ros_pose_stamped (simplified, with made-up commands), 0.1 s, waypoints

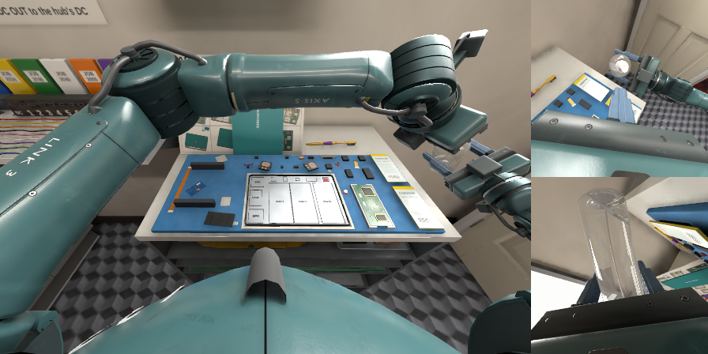R 467 -441 124, 99 17 -1, -13 72 -68, 58. L 392 -319 203, 33 -75 -58, -92 -40 0, 0. Base. Head 0 46. Camera 110 0 389, 70 0 -72, 0 -100 0
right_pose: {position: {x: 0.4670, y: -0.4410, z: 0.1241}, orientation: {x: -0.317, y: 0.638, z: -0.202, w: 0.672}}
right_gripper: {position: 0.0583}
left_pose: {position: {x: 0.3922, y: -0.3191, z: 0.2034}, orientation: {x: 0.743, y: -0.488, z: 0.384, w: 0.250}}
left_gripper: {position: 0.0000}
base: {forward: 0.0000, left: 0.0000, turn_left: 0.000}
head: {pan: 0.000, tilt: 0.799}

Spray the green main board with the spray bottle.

right_pose: {position: {x: 0.4591, y: -0.4388, z: 0.1277}, orientation: {x: -0.332, y: 0.625, z: -0.186, w: 0.681}}
right_gripper: {position: 0.0524}
left_pose: {position: {x: 0.3922, y: -0.3190, z: 0.2035}, orientation: {x: 0.743, y: -0.488, z: 0.384, w: 0.250}}
base: {forward: -0.0004, left: -0.0001, turn_left: 0.000}
head: {pan: 0.008, tilt: 0.792}
